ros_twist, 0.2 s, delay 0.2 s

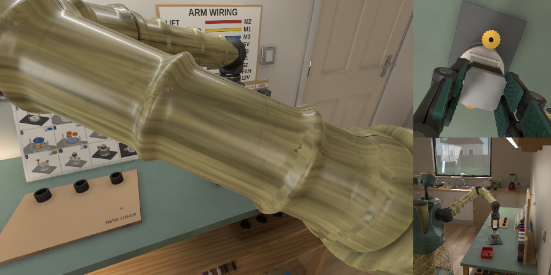R 156 -732 978, 0 0 -100, -41 91 0, 41. Camera 365 -162 1263, -20 -86 -47, -97 24 -3

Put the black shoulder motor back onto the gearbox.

twist: {linear: {x: 0.007, y: 0.000, z: -0.053}, angular: {x: 0.00, y: 0.00, z: 0.00}}
gripper: {position: 0.030}
